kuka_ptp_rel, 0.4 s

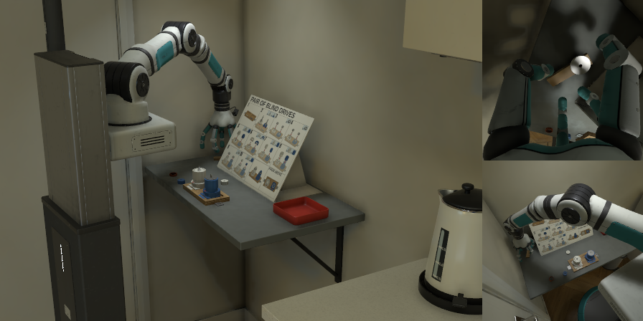R joints -34 70 57 0 53 154, 632 392 53, 0 0 -100, -50 -87 0, 58, tips 0 -37 147, 82 -26 147, 22 30 146, -22 30 147, -78 -25 147. Torso joints 787. Base. Camera -678 -1673 792, 53 79 -31, 83 -56 -1

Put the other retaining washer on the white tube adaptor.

PTP_REL {A1 2.38, A2 3.50, A3 -6.78, A4 -0.44, A5 3.60, A6 -1.37}
GRIP(57.9)
SET_little({little_x -1.5, little_y 0.2, little_z 0.0})
